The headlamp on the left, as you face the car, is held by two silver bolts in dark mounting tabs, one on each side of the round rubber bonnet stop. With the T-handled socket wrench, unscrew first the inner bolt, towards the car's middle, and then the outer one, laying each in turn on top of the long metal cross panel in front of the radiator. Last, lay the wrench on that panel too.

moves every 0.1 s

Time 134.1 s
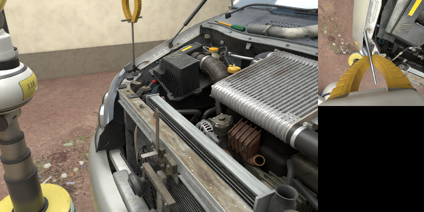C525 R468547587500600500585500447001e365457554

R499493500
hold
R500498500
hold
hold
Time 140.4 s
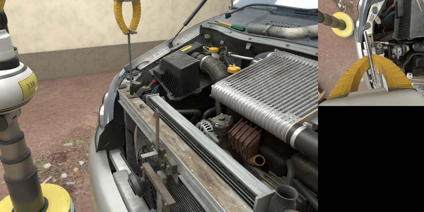C525 R471546509500600500591500542001e365456530

R500498500
hold
R500500500
R500501500
R500502500
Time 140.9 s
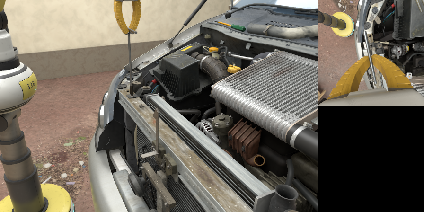C525 R471546509500600500591500542001e365456531

R500503500
hold
hold
R501500500
R501498500
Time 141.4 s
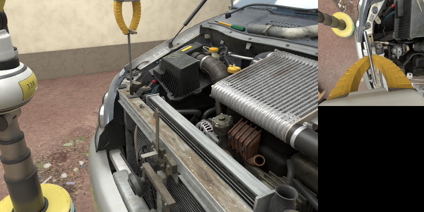C525 R471546509500600500591500542001e365456530

hold
hold
hold
R500501500
R500502500
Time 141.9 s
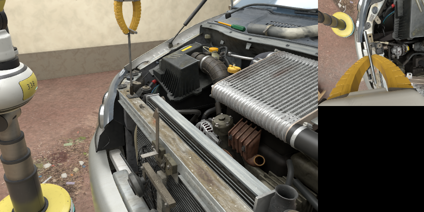C525 R471546509500600500591500542001e365456530

R500503500
hold
hold
hold
R500501500
R501503501
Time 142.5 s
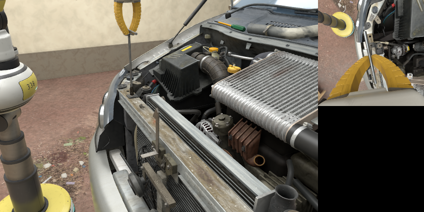C525 R471547509500600500591500542001e366456530

hold
R501501501
hold
hold
R501501500500499500510
hold
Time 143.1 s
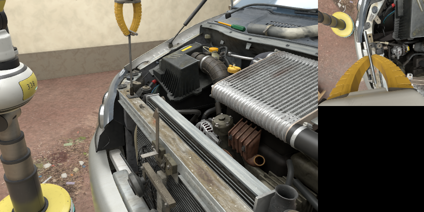C525 R472548509500600500591500542001e366457530

R500501500500500500518
hold
hold
hold
hold
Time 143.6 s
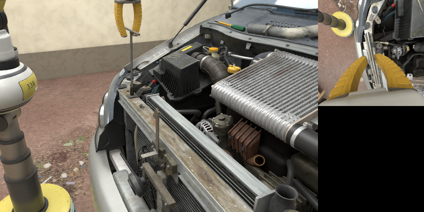C525 R472548509500600500591500542024e366457530

hold
R500500500500500500487
hold
hold
hold
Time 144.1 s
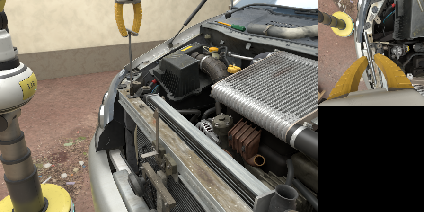C525 R472548509500600500591500542013e366457530

hold
hold
hold
hold
hold
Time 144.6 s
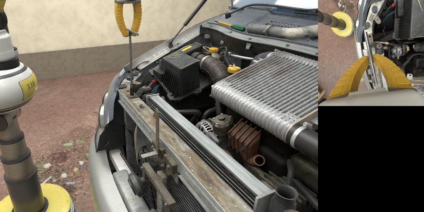C525 R472548509500600500591500542012e366457530

hold
R499500500
hold
hold
hold
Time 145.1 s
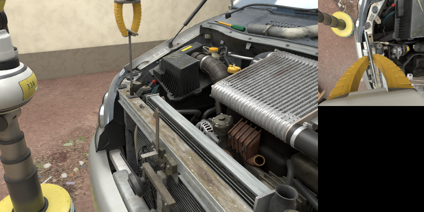C525 R471548509500600500591500542012e366457531

R500500500500500500511
hold
hold
hold
hold
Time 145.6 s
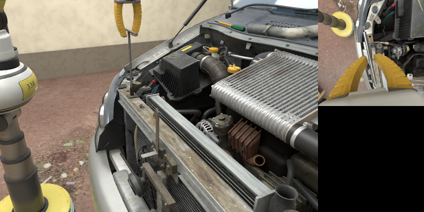C525 R471548509500600500591500542024e366457531

hold
hold
hold
hold
R500485500
R500472500500504500500
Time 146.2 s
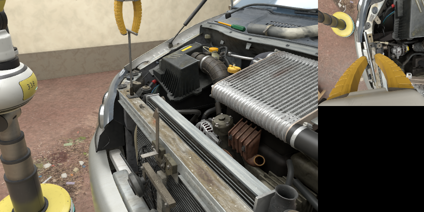C525 R472544509500600500591500542024e365456531

R500477500500523500500
R500491500500544500500
R501500500500555500500
R500500504500554500500
R499498522500539500500
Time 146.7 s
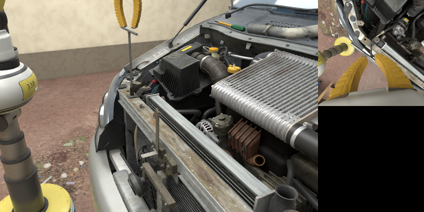C525 R471540511500600500594500465024e364456531

R498496543500521500500
R499498555500512500500
R499501556500510500500
R498506554501511500500
R498510554501512500500
